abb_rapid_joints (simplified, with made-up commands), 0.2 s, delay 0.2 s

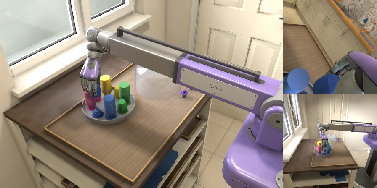R joints -2 94 276 35 -105 -108, 750 119 174, 3 1 -100, -43 90 0, 43, tips 15 17 122, 21 75 123, 4 75 123, -13 69 120, -28 71 108. Torso joints 688. Base. Camera 37 760 856, 47 -64 -61, -82 -57 -3
MoveAbsJ [-1.7,93.6,275.7,35.5,-105.5,-108.4], v10, fine, tool0;
g_MoveTo 42.8;
Set_thumb [14.9,17.1,122.4];
Set_index [20.8,74.7,123.2];
Set_middle [4.1,75.0,123.2];
Set_ring [-12.8,69.4,119.6];
Set_little [-27.9,71.4,107.8];
Set_torso [688.3];
Set_base [0.0,0.0,0.0];

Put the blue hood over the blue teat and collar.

MoveAbsJ [-1.7,93.1,288.5,35.0,-105.5,-108.7], v300, fine, tool0;
g_MoveTo 40.2;
Set_thumb [15.4,19.5,122.2];
Set_index [20.8,74.2,122.7];
Set_middle [4.2,73.4,122.9];
Set_ring [-12.8,69.7,119.7];
Set_base [0.1,0.1,0.0];
